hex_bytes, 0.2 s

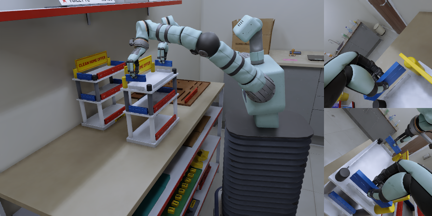R -6 289 1256, -1 100 -4, -43 -4 -90, 6, tips 13 29 105, 18 48 106, 4 48 105. L -128 287 1002, 2 100 -4, 45 3 89, 6, tips 13 -29 104, 18 -47 105, 3 -47 104. Base. Camera 1507, -2 40 91, 100 5 0

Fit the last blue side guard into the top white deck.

7FD80D81487681D7C7FFF80080080080080080080080080080A80D82E7CD8817FEFFF800800800800800800800800800800800800
